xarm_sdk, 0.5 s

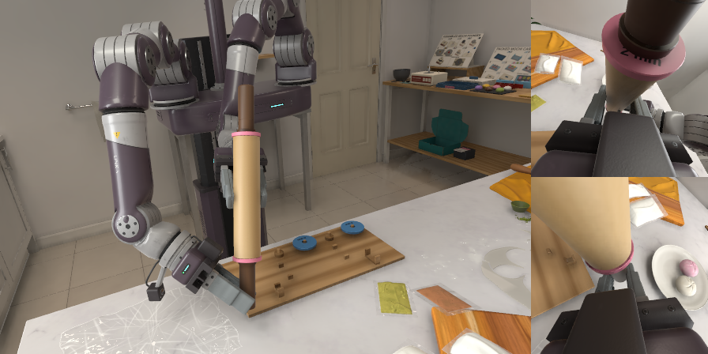R 577 -246 979, 56 57 -60, 83 -42 38, 26. L 521 -200 1133, 91 -30 -28, -27 -95 15, 44. Base. Camera 1031 -400 1387, -84 39 -37, 45 89 -9
right.set_servo_cartesian([576.8, -245.5, 978.7, 147.3, -44.9, 87.7])
right.set_gripper_position(233)
left.set_servo_cartesian([520.8, -199.8, 1132.6, 151.7, -71.2, 11.2])
left.set_gripper_position(401)
base.move(0.0, 0.0, 0.0)

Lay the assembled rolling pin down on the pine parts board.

right.set_servo_cartesian([571.3, -251.1, 985.5, 147.7, -44.9, 87.4])
right.set_gripper_position(450)
left.set_servo_cartesian([520.8, -199.5, 1132.6, 152.6, -71.5, 10.5])
left.set_gripper_position(318)
base.move(0.0, 0.1, 0.0)
